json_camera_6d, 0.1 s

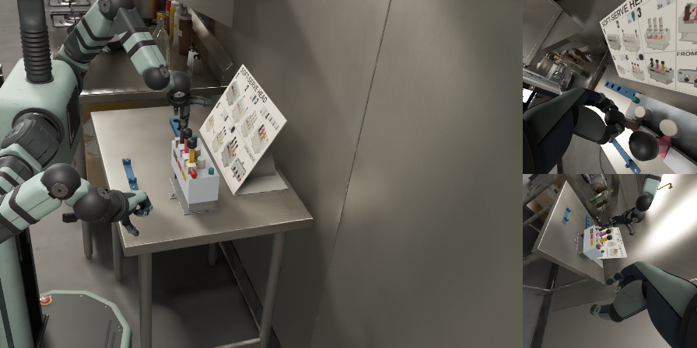R -271 107 1295, 23 68 69, 26 -73 63, 28, tips 13 11 104, 13 67 106, 5 37 62, -8 34 55. L -236 -154 1748, -10 82 56, 4 57 -82, 20, tips 13 -24 103, 21 -56 105, 6 -58 104, -9 -34 52. Base. Camera 1954, 10 -82 -56
{"right": {"position": [-0.271, 0.107, 1.295], "rotation": [-0.938, -0.036, 0.346, 0.261, -0.729, 0.633], "gripper": 0.028, "thumb": [0.013, 0.011, 0.104], "index": [0.013, 0.067, 0.106], "middle": [0.005, 0.037, 0.062], "ring": [-0.008, 0.034, 0.055]}, "left": {"position": [-0.236, -0.154, 1.748], "rotation": [0.994, 0.059, 0.093, 0.044, 0.566, -0.823], "gripper": 0.020, "thumb": [0.013, -0.024, 0.103], "index": [0.021, -0.056, 0.105], "middle": [0.006, -0.058, 0.104], "ring": [-0.009, -0.034, 0.052]}, "base": [0.000, 0.000, 0.000]}

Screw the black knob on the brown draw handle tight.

{"right": {"position": [-0.272, 0.105, 1.295], "rotation": [-0.938, -0.035, 0.346, 0.261, -0.729, 0.633], "gripper": 0.029, "thumb": [0.012, 0.011, 0.104], "index": [0.013, 0.067, 0.105], "middle": [0.005, 0.037, 0.061], "ring": [-0.008, 0.034, 0.055]}, "left": {"position": [-0.237, -0.155, 1.748], "rotation": [0.916, 0.296, -0.271, -0.389, 0.485, -0.783], "gripper": 0.005, "thumb": [0.015, -0.047, 0.094], "index": [0.018, -0.043, 0.101], "middle": [0.005, -0.046, 0.100], "ring": [-0.009, -0.034, 0.051]}, "base": [0.000, 0.000, 0.000]}
